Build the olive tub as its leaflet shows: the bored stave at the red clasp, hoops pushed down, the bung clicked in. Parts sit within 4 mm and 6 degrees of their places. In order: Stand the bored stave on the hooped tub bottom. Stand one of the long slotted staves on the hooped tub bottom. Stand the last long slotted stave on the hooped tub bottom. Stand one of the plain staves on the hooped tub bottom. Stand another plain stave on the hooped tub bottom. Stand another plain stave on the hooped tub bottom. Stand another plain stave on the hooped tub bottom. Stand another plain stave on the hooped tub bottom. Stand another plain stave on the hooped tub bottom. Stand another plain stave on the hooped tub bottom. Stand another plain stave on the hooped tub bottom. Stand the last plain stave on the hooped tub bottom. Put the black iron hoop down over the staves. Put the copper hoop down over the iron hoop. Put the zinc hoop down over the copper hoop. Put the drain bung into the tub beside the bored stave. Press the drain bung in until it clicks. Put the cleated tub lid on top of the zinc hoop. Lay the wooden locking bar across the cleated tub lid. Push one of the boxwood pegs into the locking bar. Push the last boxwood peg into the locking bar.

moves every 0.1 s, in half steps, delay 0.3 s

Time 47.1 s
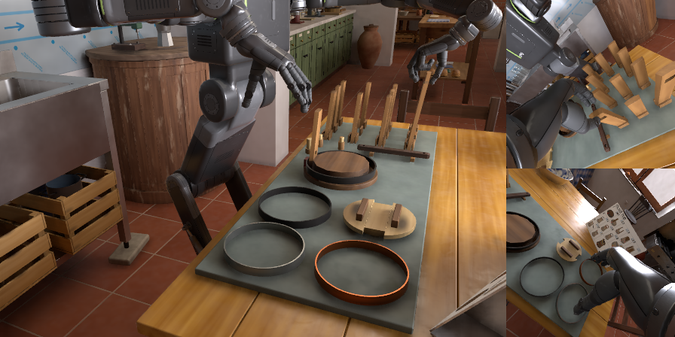C525 R511557455500600500598500479096t515488623i521606624m504606625r487607622l472604602e409512466 L628572566490599504590511458027t515474625i523432626m506432625r490460566l478461559e615510612

L501506502t500499499i500502499m500501500
Lt500494499i500506499m500505500
Lt501488497i499507498m500507498r500500497l501500498
Lt502484495i499508497m500507497
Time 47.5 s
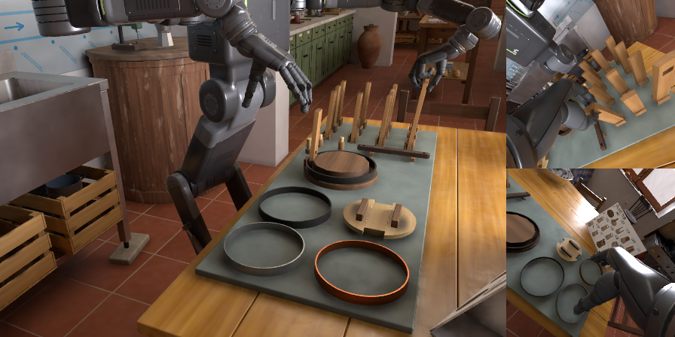C525 R511557455500600500598500479096t515488623i521606624m504606625r487607622l472604602e409512466 L629577565491599504590510458013t515467624i524439626m506438625r490460566l478461559e615513611

Ll501499497
L499494503i498509497r500500497
L499478503l500500498
L498460501r500500497l500500498
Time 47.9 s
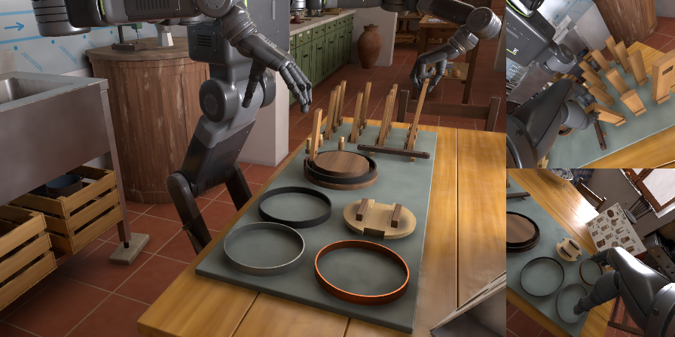C525 R511557455500600500598500479096t515488623i521606624m504606625r487607622l472604602e409512466 L629577565491599504590510458009t515465624i524441626m507441625r490460563l479460557e615513610

L495448498500498500500
L488446495500494500500r500500497l500499498e499472507
L469450476500482500500e499474507
L446458457499472498500e499478507
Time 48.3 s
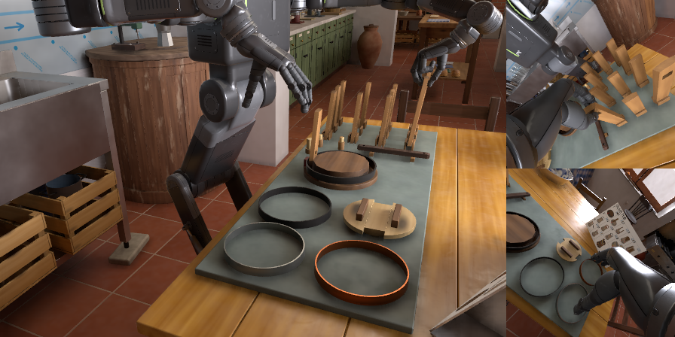C525 R511557455500600500598500479096t515488623i521606624m504606625r487607622l472604602e409512466 L629572565491600504590510458009t515465624i524441626m507441625r491460560l479460555e615511611

L432470444499464498500r499499498l500499498
R498498501 L428482440499462498500
L427486438500460500500
L424490437500460500500r500498499l500500499e499490498
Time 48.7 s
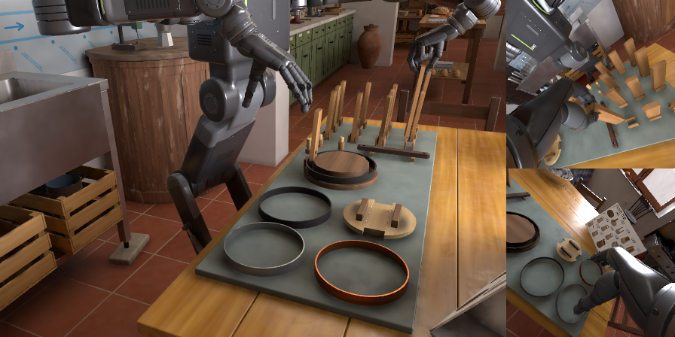C525 R511557455500600501598500479096t515488623i521606624m504606625r487607622l472604602e409512466 L622563559491600503595509471009t515465624i524441626m507441625r491460558l479459553e615506613

L426494436497460499500
L426494436497460499500
L426496436498460501500
L426496436500460500500e498488488
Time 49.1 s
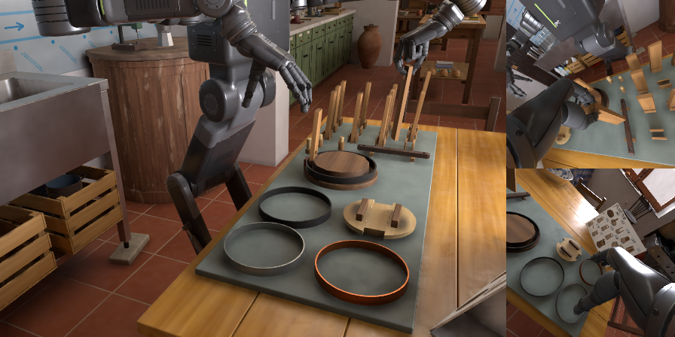C525 R511557454500600500598500479096t515488623i521606624m504606625r487607622l472604602e409512466 L606560545492600501600508499009t515465624i524441626m507441625r490458556l478458551e615505613

L424498437499458498500e497484483
L424498437499460498500e496484477
L424500437497460499500e495484471
L427500438497460499500e493480467
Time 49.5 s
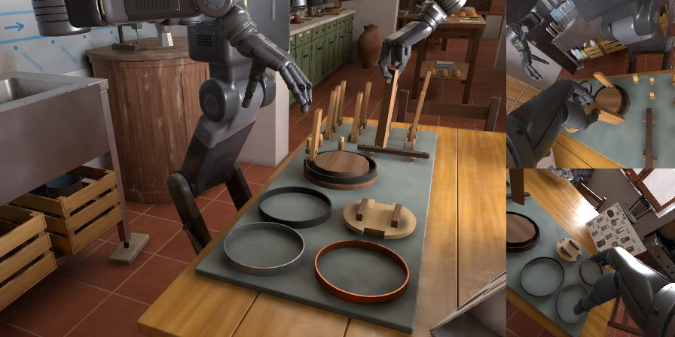C525 R511557454500600501598500479096t515488623i521606624m504606625r487607622l472604602e409512466 L591560531493600499596507527009t515465624i524441626m507441625r490457556l478458551e614504611

L427498438497460499500e490472462
L427500438500460500500e484460451
L428502440499458498500
L429502443499458498500
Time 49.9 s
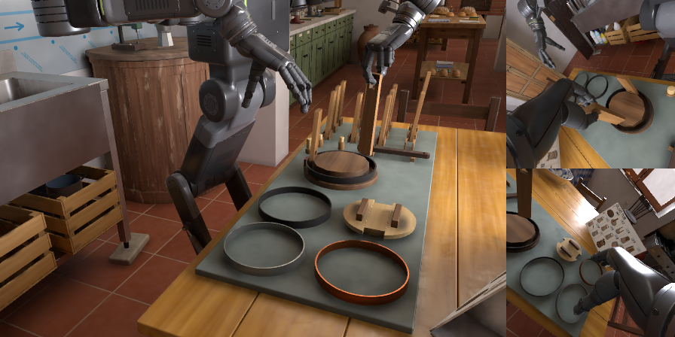C525 R511557454500600501598500479096t515488623i521606624m504606625r487607622l472604602e409512466 L578560519495600497586506550009t515465624i524441626m507441625r490457556l478458551e613500605

L430504445499460498500
L432506448499460498500e432406419
L438510459499462498500
L450514473499464498500
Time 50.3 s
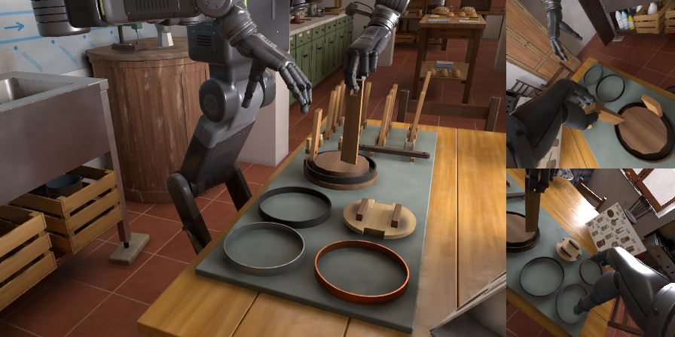C525 R511557454500600501598500479096t515488623i521606624m504606625r487607622l472604602e409512466 L561561505496600497566505575009t515465624i524441626m507441625r490457556l478458551e609490593

L473520497499474498500
L496520518
L507512521498496501500
hold
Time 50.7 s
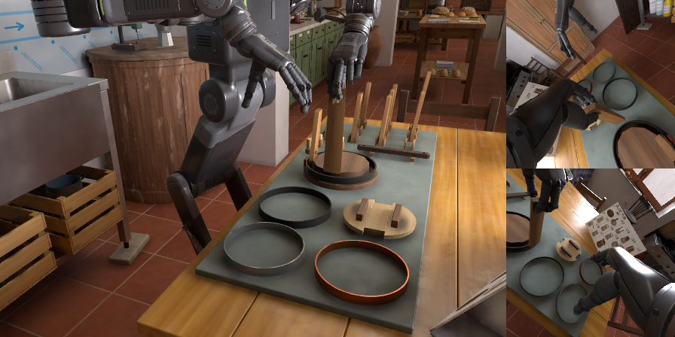C525 R511557454500600501598500479096t515488623i521606624m504606625r487607622l472604602e409512466 L550564497498600496544504590009t515465624i524441626m507441625r490457556l478458551e592470576

hold
hold
hold
hold
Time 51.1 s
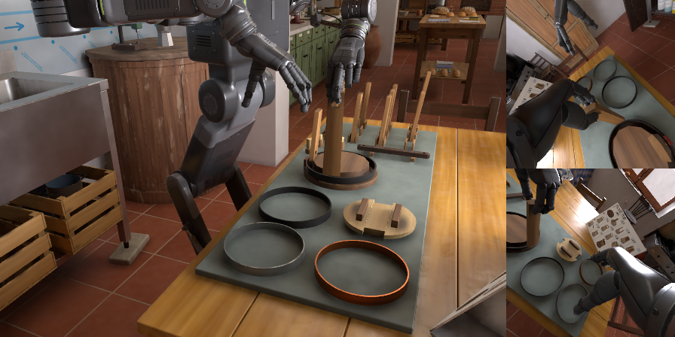C525 R511557455500600500598500479096t515488623i521606624m504606625r487607622l472604602e410512466 L550566500498600496541505591009t515465624i524441626m507441625r490457556l478458551e584463573

L506502510502500499500
L512508518
L513506523503500498500
L510502517505500497500
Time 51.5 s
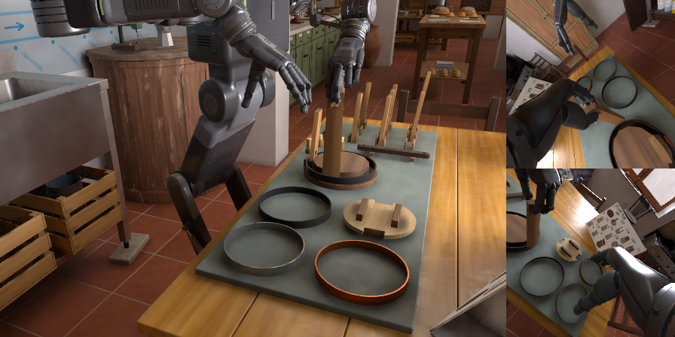C525 R510557454500600501598500479096t515488623i521606624m504606625r487607622l472604602e409512466 L550566499498600496541505591009t515465624i524441626m507441625r490457556l478458551e583463573

L507504512
L503510510498500501500
L502516512493500504500
L505518513490500506500
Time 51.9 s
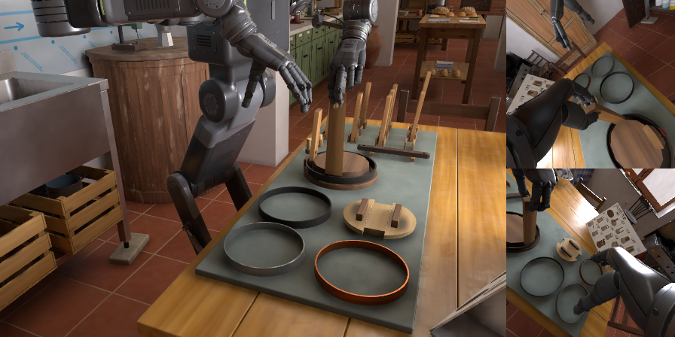C525 R511557455500600500598500479096t515488623i521606624m504606625r487607622l472604602e409512466 L552567503499600499541502591009t515465624i524441626m507441625r490457556l478458551e585463574

L504520511e495506487
L504518507497500502500e510516492
L502512503498500501500e511514496
Le503506498
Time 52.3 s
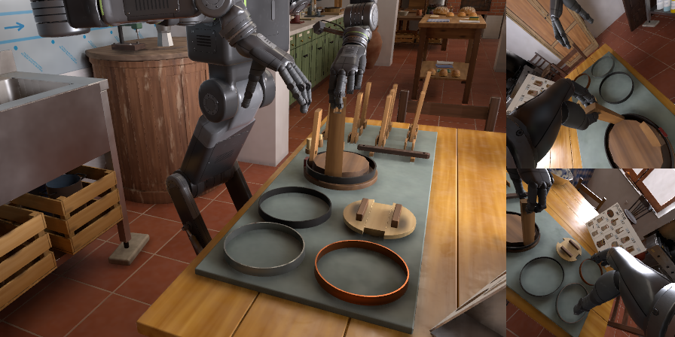C525 R511557454500600501598500479096t515488623i521606624m504606625r487607622l472604602e409512466 L553571504497600495541506591009t515465624i524441626m507441625r490457556l478458551e582462572

hold
hold
Lt502489496i499506498m499505498
Lt501496499i500502499m500502499
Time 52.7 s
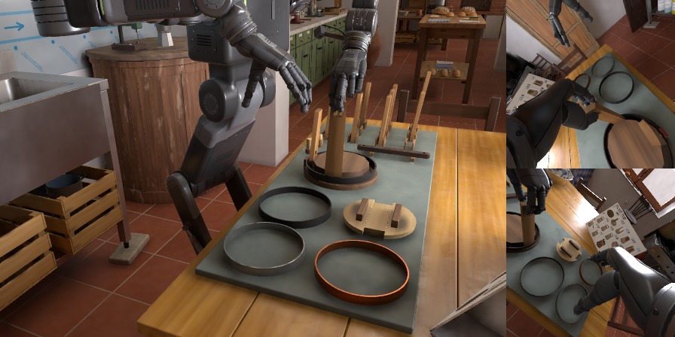C525 R511557455500600500598500479096t515488623i521606624m504606625r487607622l472604602e409512466 L553573505496600493541508591009t515465624i524441626m507441625r490457556l478458551e584465572

Lt500501500i500499500m500499500
Lt500501500m500498500
Lt500502500i500498500m500498500
L499500503t500502500i500497500m500497500
Lt500505500i500493500m500495500r500501501l500501501
Lt500508500i500491500m500492500r500503503
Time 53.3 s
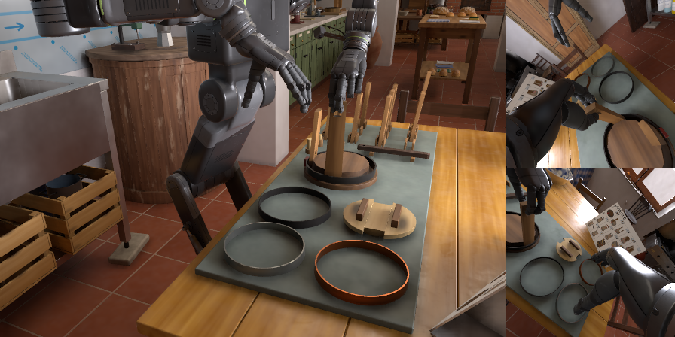C525 R511557454500600501598500479096t515488623i521606624m504606625r487607622l472604602e409512466 L553573505496600493541508591011t515466624i524440626m507440625r490457556l478458551e584465572

Li500493500r500502506l501502505
Li500497500r500501504l501501504
Lr500500503l501502504
Lr500500502l501501503
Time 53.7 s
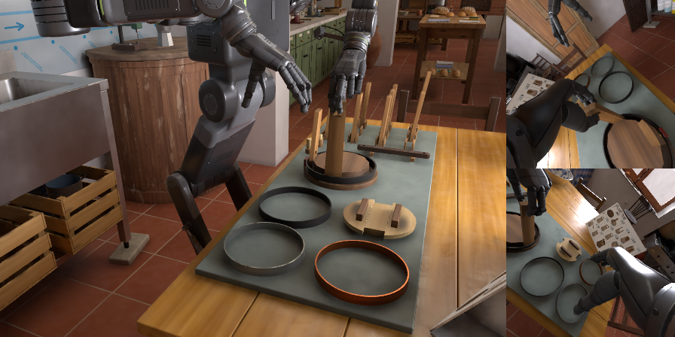C525 R511557454500600501598500479096t515488623i521606624m504606625r487607622l472604602e409512466 L553574505496600493541508591022t515471624i524434626m507435625r490459557l478459552e584465571

Lr500500502
Lr500500502
L501496502r500500502l500500502
L501480502r500500502
L502462503r500500502
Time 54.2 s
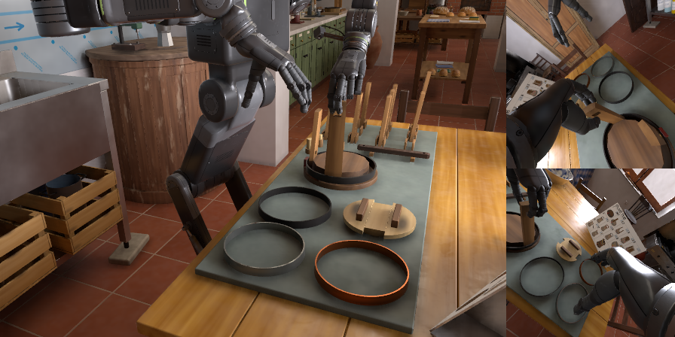C525 R511557454500600501598500479096t515488623i521606624m504606625r487607622l472604602e409512466 L553574505496600493541508591030t515476624i524431626m507431625r490460563l479461558e584465571

L509448509500498500500
L519442514499494503500
L543440531502486508500
L564444549504478511500
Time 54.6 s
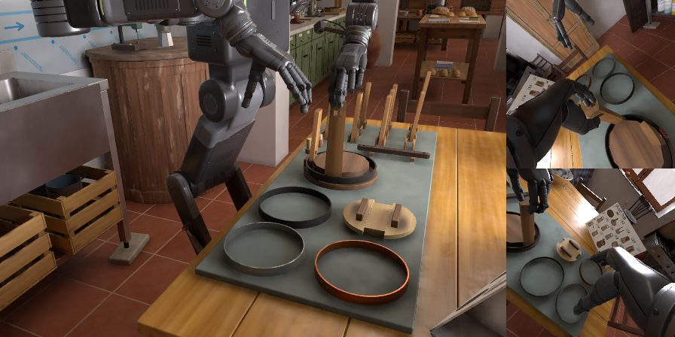C525 R511557454500600501598500479096t515488623i521606624m504606625r487607622l472604602e409512466 L553570505496600493541508591030t515476624i524431626m507431625r490460565l479461559e585463574

L579456564504472511500e543500611
L583470571504468511500e527496606
L579482573504468511500e520502601
L578488574503468510500e526524612
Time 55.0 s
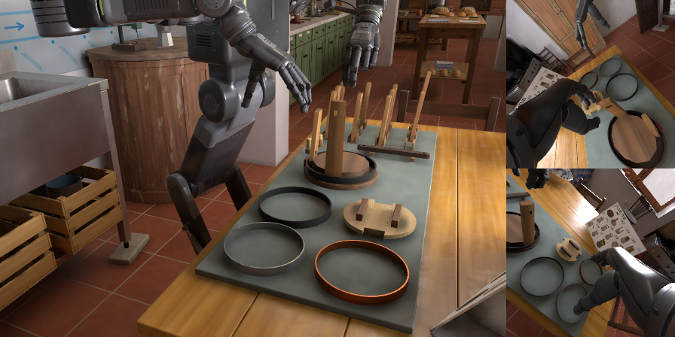C525 R511557454500600501598500479096t515488623i521606624m504606625r487607622l472604602e409512466 L563557512492599494529509595030t515476624i524431626m507431625r490460566l479461559e593462592

L579490575503466510500e532548627
L580494579503464510500e528566633
L581498583503462510500e518576634
L578500583503462510500e504582626
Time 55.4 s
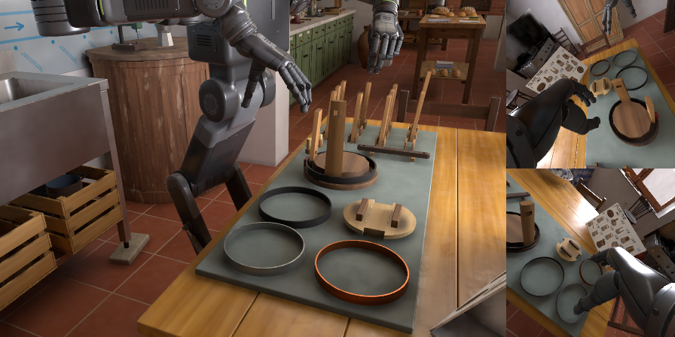C525 R510557454500600501598500479096t515488623i521606624m504606625r487607622l472604602e409512466 L579554527485599493506508599030t515476624i524431626m507431625r490460566l479461559e599463615

L577500581505464509500e494592620
L576500579504464507500e484604612
L574502580502464508500e474610601
L575504582502464508500e466608587
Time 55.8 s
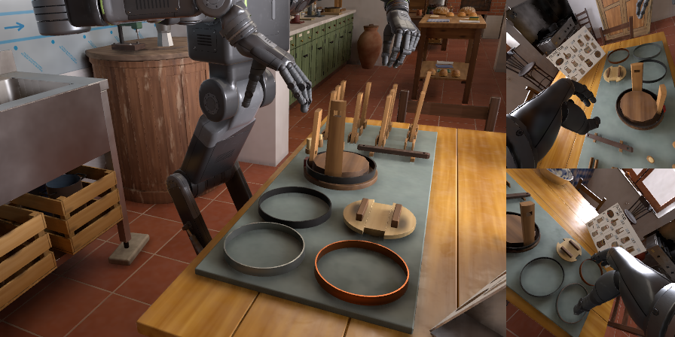C525 R511557455500600500598500479096t515488623i521606624m504606625r487607622l472604602e409512466 L595553544480597490478506597030t515476624i524431626m507431625r490460566l479461559e603479643

L576504583505462509500e461594574
L575504582505462509500
L572504579502464508500
L572504579502464508500
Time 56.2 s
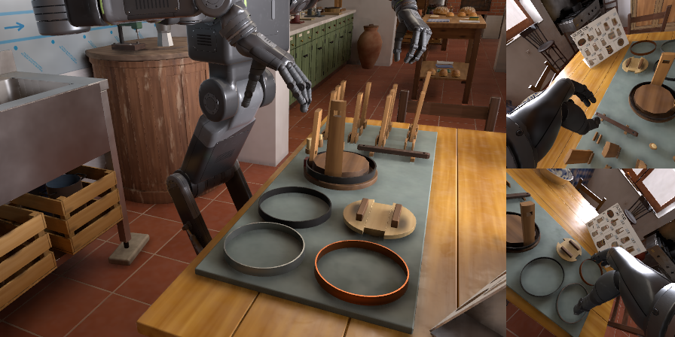C525 R511557455500600500598500479096t515488623i521606624m504606625r487607622l472604602e409512466 L610554561477596485453503588030t515476624i524431626m507431625r490460566l479461559e597501665

L572508581504464507500
L572510581504464507500e469524526
L570514580502464508500
L569520578502462508500
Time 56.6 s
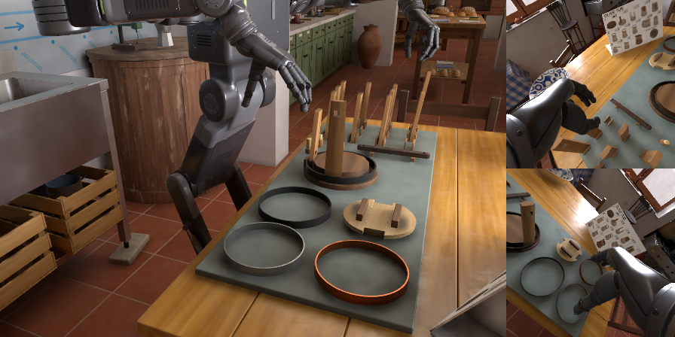C525 R511557455500600500598500479096t515488623i521606624m504606625r487607622l472604602e409512466 L625555578476595480431497572030t515476624i524431626m507431625r490460566l479461559e588515675

L563530572502466508500
L557544565503470505500
L536550540502480503500
L513548516e495508503
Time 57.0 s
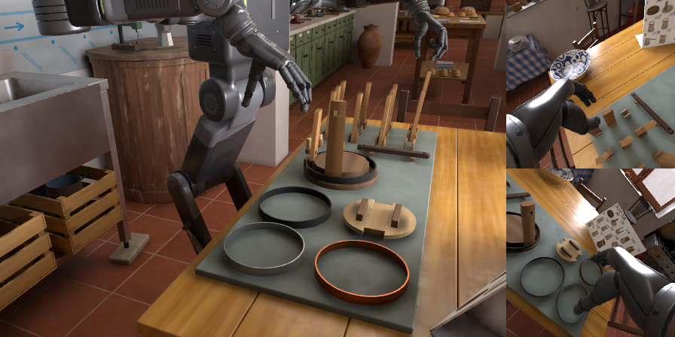C525 R511557455500600500598500479096t515488623i521606624m504606625r487607622l472604602e409512466 L639559595476594475415492552030t515476624i524431626m507431625r490460566l479461559e582520680

L501530502
hold
hold
hold
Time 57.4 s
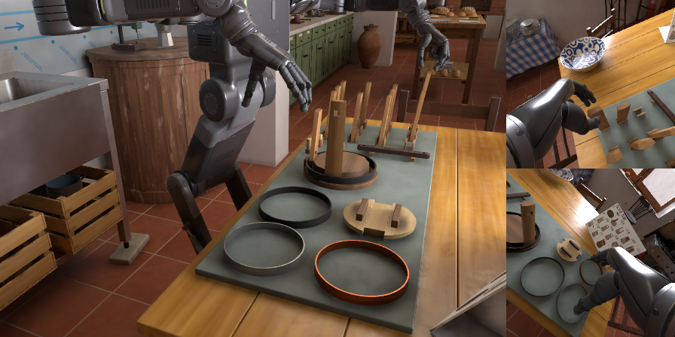C525 R511557455500600500598500479096t515488623i521606624m504606625r487607622l472604602e409512466 L645569602476593473410489542030t515476624i524431626m507431625r490460566l479461559e580521682

L501500497
Lt500498500i500503500m500502500
L501510497t500492500i500509500m500507500
L501524497t500488500i500512500m500512500
L501532497501498502500t500497500i500502500m500501500e507488496
L503530496t501493498i499504499m500503499r500500499l500499499e509484495
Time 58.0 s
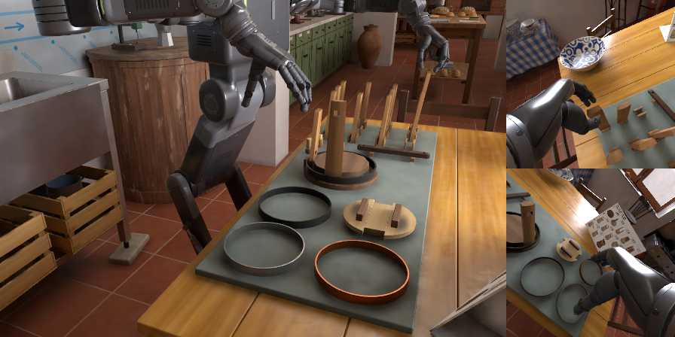C525 R511557455500600500598500479096t515488623i521606624m504606625r487607622l472604602e409512466 L646569602477593473410490542030t515476624i524431626m507431625r490460566l479461559e580522682

L501518497t501489497i499506498m499504498r500500497l501500497e507488496
L501508497t501485495i499509497m499509497
Lr500500497l501500497
Lt501488496m500505498r500500497l501500497
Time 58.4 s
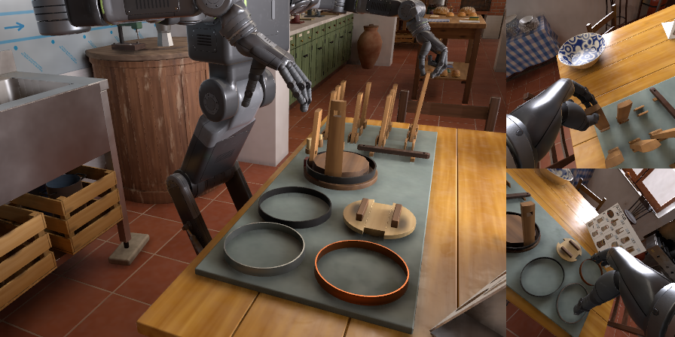C525 R511557455500600500598500479096t515488623i521606624m504606625r487607622l472604602e409512466 L646574602476593473409489541015t515468625i524439626m507438625r490460566l479461559e581520681

hold
Lr500500497l500500498
L499498498r500500497l500500498
L499482498
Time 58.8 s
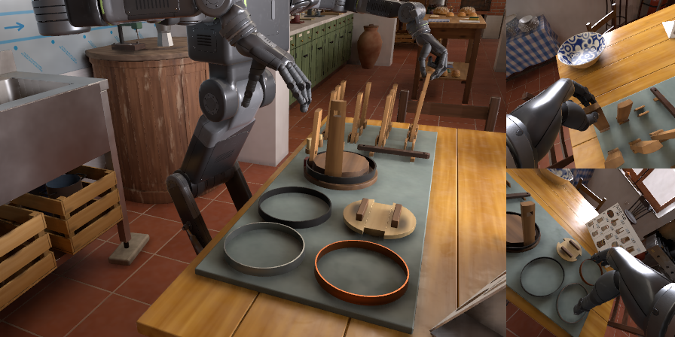C525 R511557455500600500598500479096t515488623i521606624m504606625r487607622l472604602e409512466 L646576602476593473409489541009t515465623i524441625m506440624r490460562l479461556e581519681

L499464498
L498450497499502498500i498507498r499499498l500499499
L492444493500506500500
L471446482500518500500
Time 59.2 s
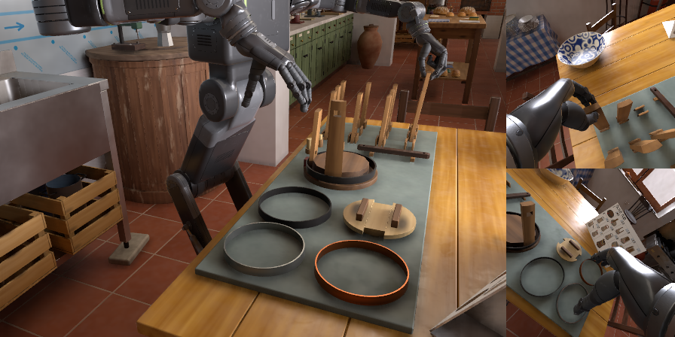C525 R511557455500600500598500479096t515488623i521606624m504606625r487607622l472604602e409512466 L646575602476593473409489541010t515465624i524441625m506440624r491460559l479461553e581519681

L450452464500528500500
L438464450499534498500r500498499l500499499
L436474439499538498500
L441484432499540498500
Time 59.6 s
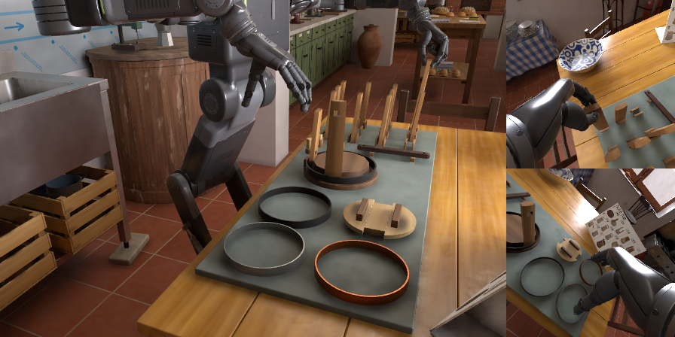C525 R511557455500600500598500479096t515488623i521606624m504606625r487607622l472604602e409512466 L643565600475593474412489546010t515465624i523441625m506440624r490460557l479460552e580519682

L448490428497540499500
L454492425497540499500
L458494425497540499500
L460496424497540499500
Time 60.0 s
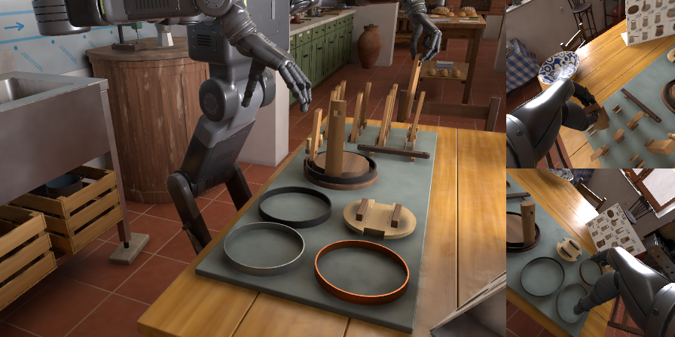C525 R511557455500600500598500479096t515488623i521606624m504606625r487607622l472604602e409512466 L630559589471594481426491567010t515465624i523441625m506440624r490458556l478459551e583517680

L460498428496538497500
L454498434496538497500e537468452
L446498441497538499500
L441498451497538499500
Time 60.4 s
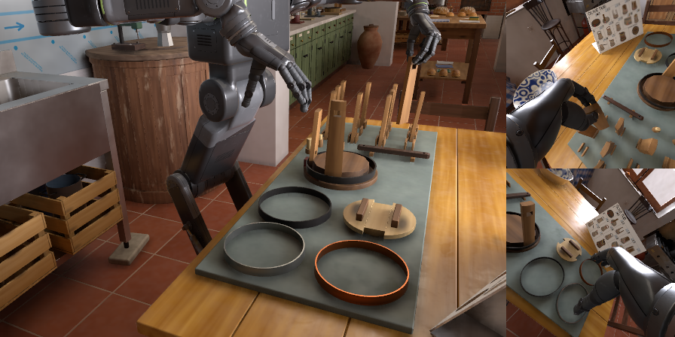C525 R511557455500600500598500479096t515488623i521606624m504606625r487607622l472604602e409512466 L621558574467594488449493586010t515465624i523441625m506440624r490458556l478459551e593511671

L433502457500538500500
L431500463498538501500
L426502466498540501500e524480452
L424504471498540501500
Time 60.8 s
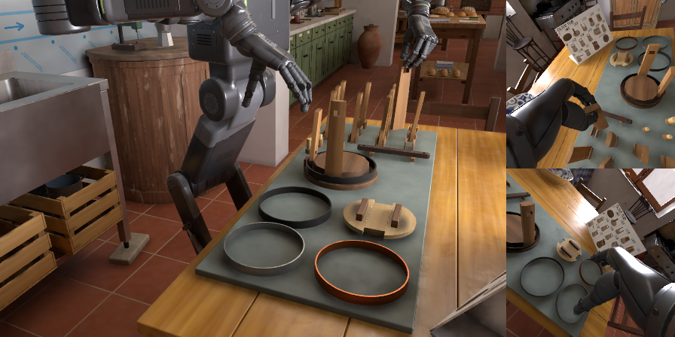C525 R511557455500600500598500479096t515488623i521606624m504606625r487607622l472604602e409512466 L610558561466594496475495597010t515465624i523441625m506440624r490458556l478459551e601505661

L421504473498538501500
L419506474499538503500
L419506474498538501500
L418512472498538501500
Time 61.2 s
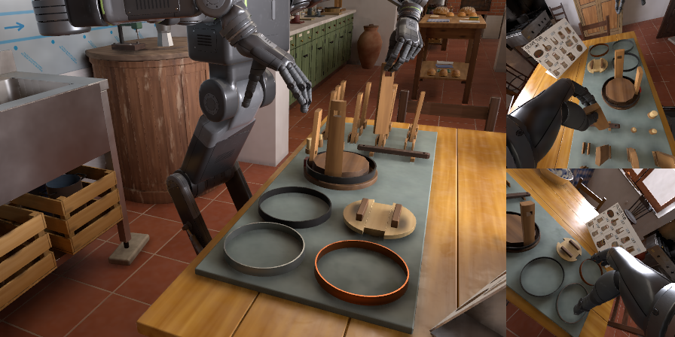C525 R511557455500600500598500479096t515488623i521606624m504606625r487607622l472604602e409512466 L595559554467594505503495600010t515465624i523441625m506440624r490458556l478459551e606502652

L418516468498536501500e522492428
L437520464498524501500e517492429
L463520466498512501500e512496443
L486514478
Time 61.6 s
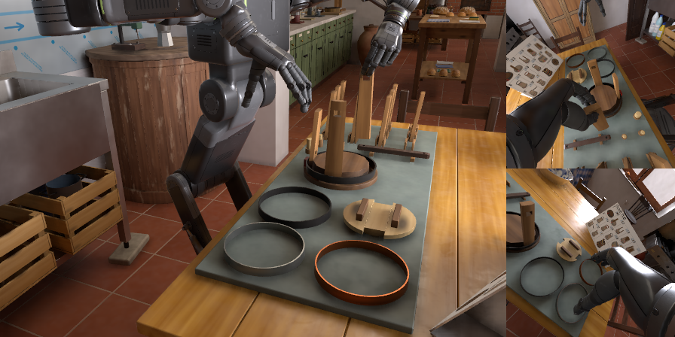C525 R511557455500600500598500479096t515488623i521606624m504606625r487607622l472604602e409512466 L579561549469594514530496595010t515465624i523441625m506440624r490458556l478459551e610501640

hold
L501498502
hold
hold
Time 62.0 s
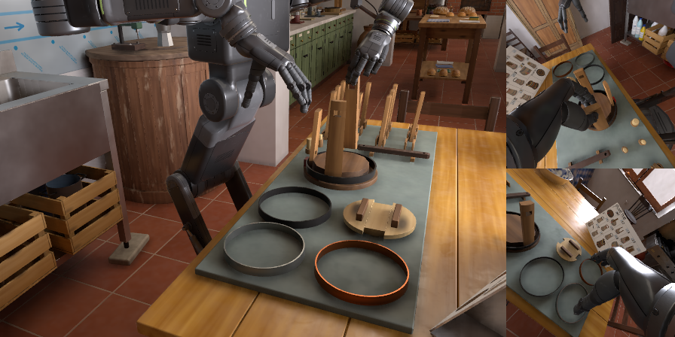C525 R511557454500600500598500479096t515488623i521606624m504606625r487607622l472604602e409512466 L569565542470594517541496591010t515465624i523441625m506440624r490458556l478459551e613500628

hold
L503498501
hold
hold
